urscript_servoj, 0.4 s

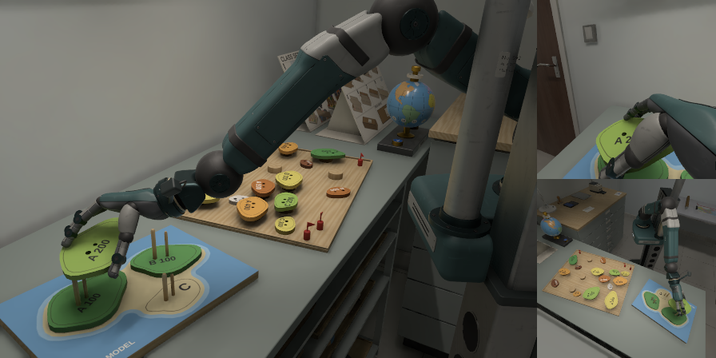R joints -99 51 86 -21 50, -96 744 132, -54 46 -71, 48 86 19, 91, tips 15 -8 124, 21 90 126, 4 106 125. Torso joints 598. Base. Camera -704 450 541, 91 3 -40, 4 -100 3
servoj([-1.7307, 0.8971, 1.5037, -0.3628, 0.8709])
rq_move(13)
set_thumb([0.015, -0.008, 0.124])
set_index([0.021, 0.090, 0.126])
set_middle([0.004, 0.106, 0.125])
set_torso([0.598])
set_base([0.000, 0.000, 0.0000])

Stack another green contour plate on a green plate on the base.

servoj([-1.7264, 0.9589, 1.4326, -0.3936, 0.9994])
rq_move(53)
set_thumb([0.015, 0.001, 0.126])
set_middle([0.004, 0.095, 0.126])
